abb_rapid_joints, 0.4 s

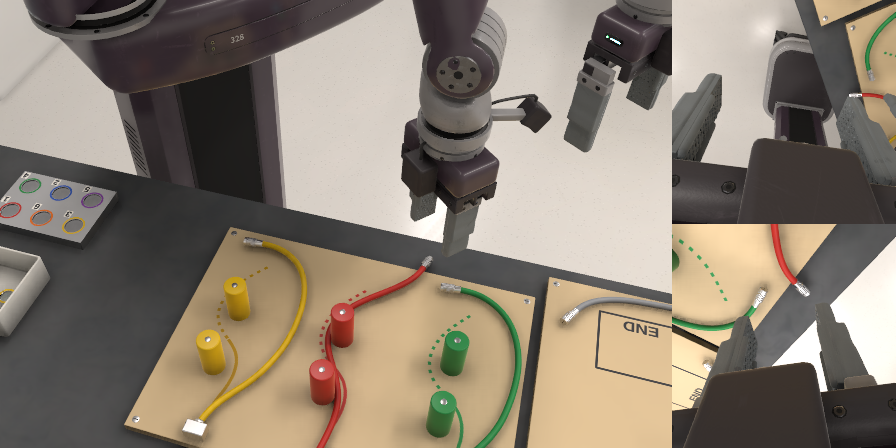R joints -36 26 51 85 1 17 134, 343 15 91, 0 0 -100, -99 16 0, 49. L joints -2 26 15 113 0 26 2, 413 177 205, 0 0 -100, 0 -100 0, 94. Torso joints 805. Camera 678 -401 670, -52 42 -74, 63 78 0
T_ROB_R: MoveAbsJ [-35.6,25.9,51.3,85.2,0.7,17.3,134.4], vmax, fine, tool0;
T_ROB_R: g_MoveTo 49.0;
T_ROB_L: MoveAbsJ [-2.1,26.3,15.0,112.5,0.0,26.3,2.1], vmax, fine, tool0;
T_ROB_L: g_MoveTo 94.0;
Set_torso [804.8];

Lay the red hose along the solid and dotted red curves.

T_ROB_R: MoveAbsJ [-34.2,23.2,49.4,86.4,0.2,21.2,133.5], vmax, fine, tool0;
T_ROB_R: g_MoveTo 60.0;
T_ROB_L: MoveAbsJ [-2.1,26.3,15.0,112.5,-0.1,26.3,2.3], vmax, fine, tool0;
